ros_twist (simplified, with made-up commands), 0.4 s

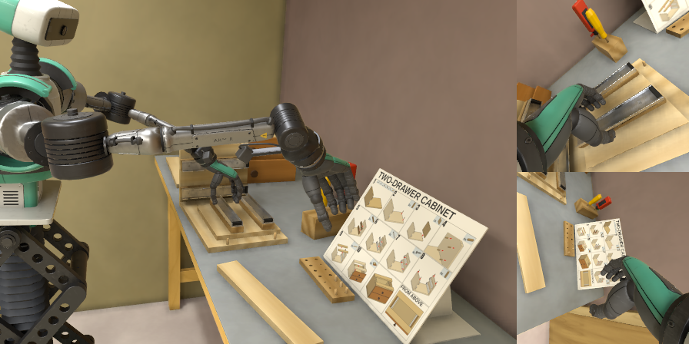R 594 -496 305, 33 -21 -92, 62 78 4, 64, tips 14 7 124, 21 86 126, 4 86 125, -13 87 122, -28 89 109. L 548 152 96, 0 0 -100, -100 -7 0, 55, tips 15 -12 124, 21 -82 126, 4 -82 125, -12 -83 121, -28 -85 109. Base. Camera 202 -1263 646, 29 91 -30, 96 -29 5

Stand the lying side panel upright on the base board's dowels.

right_twist: {linear: {x: 0.000, y: 0.000, z: 0.000}, angular: {x: 0.00, y: 0.00, z: 0.00}}
right_gripper: {position: 0.064}
right_thumb: {thumb_x: 0.000, thumb_y: 0.000, thumb_z: 0.000}
right_index: {index_x: 0.000, index_y: 0.000, index_z: 0.000}
right_middle: {middle_x: 0.000, middle_y: 0.000, middle_z: 0.000}
right_ring: {ring_x: 0.000, ring_y: 0.000, ring_z: 0.000}
right_little: {little_x: 0.000, little_y: 0.000, little_z: 0.000}
left_twist: {linear: {x: 0.000, y: 0.000, z: -0.029}, angular: {x: 0.00, y: 0.00, z: 0.00}}
left_gripper: {position: 0.055}
left_thumb: {thumb_x: 0.000, thumb_y: 0.000, thumb_z: 0.000}
left_index: {index_x: 0.000, index_y: 0.000, index_z: 0.000}
left_middle: {middle_x: 0.000, middle_y: 0.000, middle_z: 0.000}
left_ring: {ring_x: 0.000, ring_y: 0.000, ring_z: 0.000}
left_little: {little_x: 0.000, little_y: 0.000, little_z: 0.000}
cmd_vel: {linear: {x: 0.000, y: 0.000}, angular: {z: 0.000}}
